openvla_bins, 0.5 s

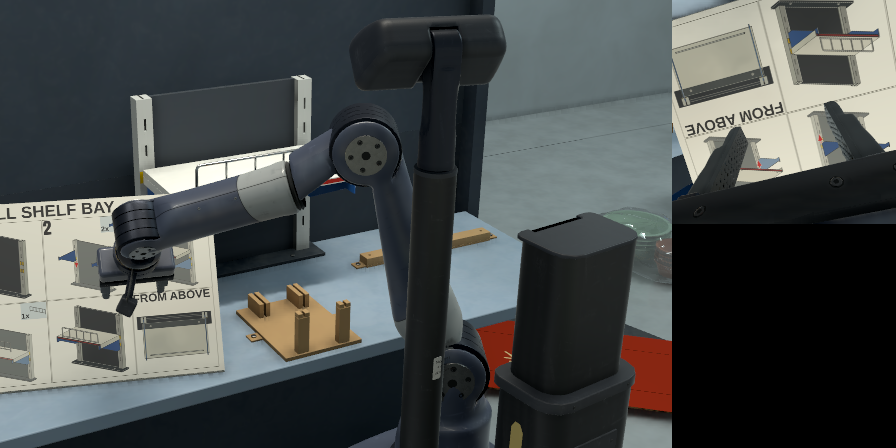R -321 101 1722, -20 42 89, -96 9 -27, 74. Camera 923, 2 -92 -38

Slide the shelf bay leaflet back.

70 176 130 128 137 132 172
